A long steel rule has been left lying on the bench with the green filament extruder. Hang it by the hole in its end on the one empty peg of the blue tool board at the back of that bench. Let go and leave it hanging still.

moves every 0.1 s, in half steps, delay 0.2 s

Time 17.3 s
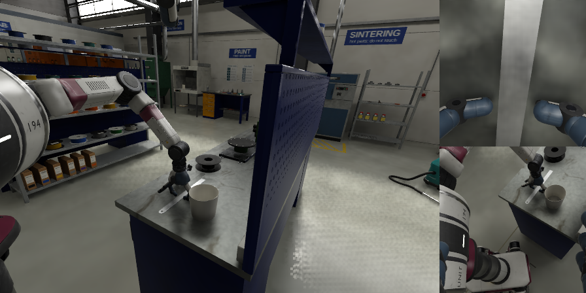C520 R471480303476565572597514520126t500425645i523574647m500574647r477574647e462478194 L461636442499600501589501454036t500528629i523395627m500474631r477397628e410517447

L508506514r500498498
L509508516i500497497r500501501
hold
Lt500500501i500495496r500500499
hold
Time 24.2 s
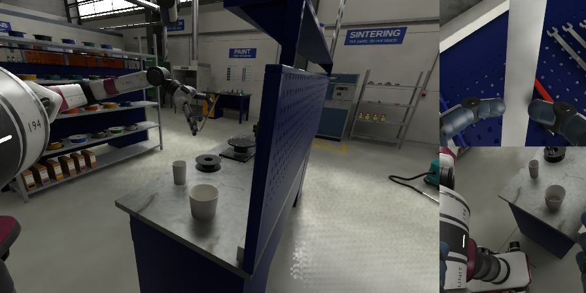C520 R471480303476565572597514520126t500425645i523574647m500574647r477574647e462478194 L493536437581556484552442563019t500523630i523413641m500486631r477413642e368522450

L543460484468484534500
L539462485473484536500t500489493m500513493r500498499
L536468486477486537500
L529474486485490535500
L522478490491494529500
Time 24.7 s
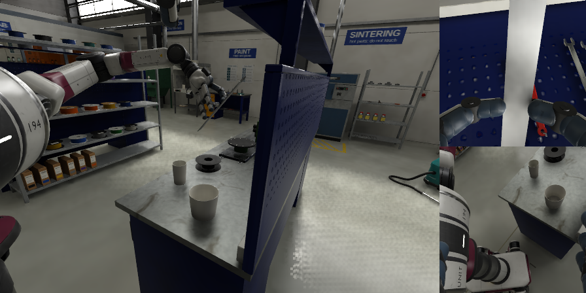C520 R471480303476566572597514520126t500425645i523574647m500574647r477574647e462478194 L504525433567570475552481583019t500523630i523413641m500486631r477413641e386497447

L514484492498498521500
L509492495499500513500
L504496499m500515491
hold
hold
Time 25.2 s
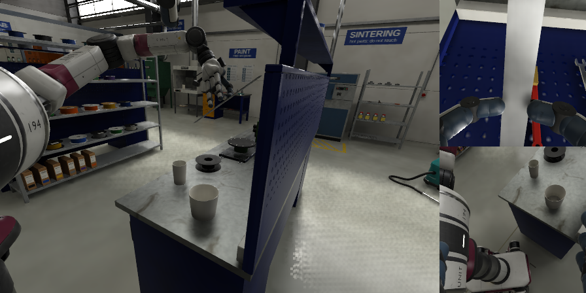C520 R471480303476565572597514520126t500425645i523574647m500574647r477574647e462478194 L509521430550581471550500587019t500522629i523413641m500485632r477412640e401486441

L496502485
L494504469
L492504455
L490506447501500502500
L490508441
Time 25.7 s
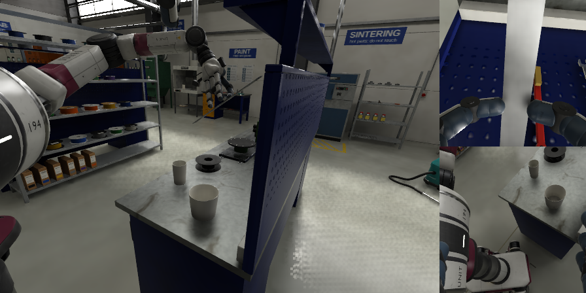C520 R471480303476565572597514520126t500425645i523574647m500574647r477574647e462478194 L509521427550582471550500587019t500522629i523413641m500485632r477412640e401485441

L493508438
L499508442
L503506449
L507506463
L507504473
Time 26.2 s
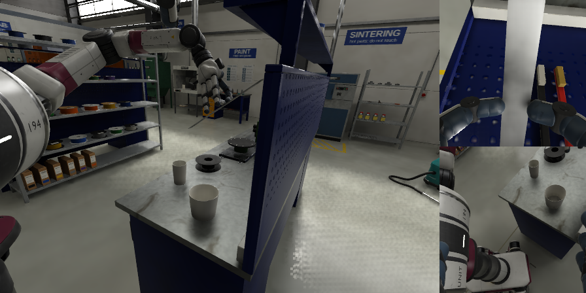C520 R471480303476565572597514520126t500425645i523574647m500574647r477574647e462478194 L507523412550582472549500587019t500522629i523413641m500485632r477412640e400483439

L505504482
L506502490
L503500497
hold
hold
